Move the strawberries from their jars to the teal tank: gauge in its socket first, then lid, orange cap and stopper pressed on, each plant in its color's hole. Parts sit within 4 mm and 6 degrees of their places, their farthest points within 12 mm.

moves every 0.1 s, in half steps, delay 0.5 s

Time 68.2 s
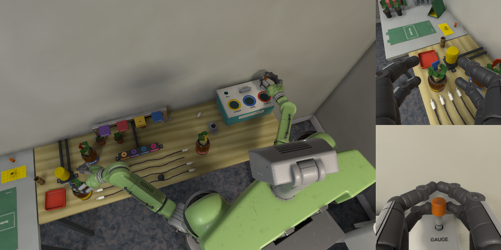C562 R619805496472509596596500528000t519492646i518504646m482519647r482482647e614793362 L389789338419557509511500599057t518537647i518463647m482463647r482537647e503776294

hold
hold
R498498496
R497496495
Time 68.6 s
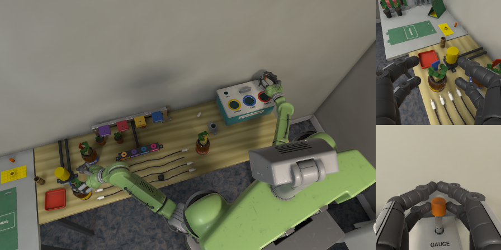C562 R619806497474508596596500527000t519491646i518504646m482519647r482482647e614793363 L389789338419557509511500599057t518537647i518463647m482463647r482537647e503776294

hold
hold
R499500498
hold
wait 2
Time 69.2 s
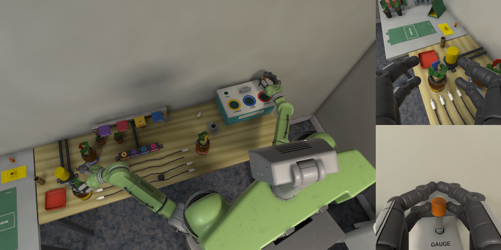C562 R618806496473508596596500527000t519491646i518504646m482519647r482482647e614794362 L389789338419557509511500599057t518537647i518463647m482463647r482537647e503776294

hold
hold
hold
hold
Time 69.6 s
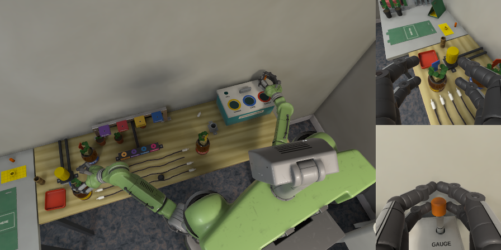C562 R618806496473508596596500527000t519492646i518505646m482519647r482482647e614794362 L389789338419557509511500599057t518537647i518463647m482463647r482537647e503776294

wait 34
Ri500497498
hold
hold
Ri500497499
hold
hold
hold
hold
hold
hold
hold
R502502499
R503506501
R501514502i500496498
R501520502502498499500
R502524499
R502524499i500496499
R501518497
R501508497
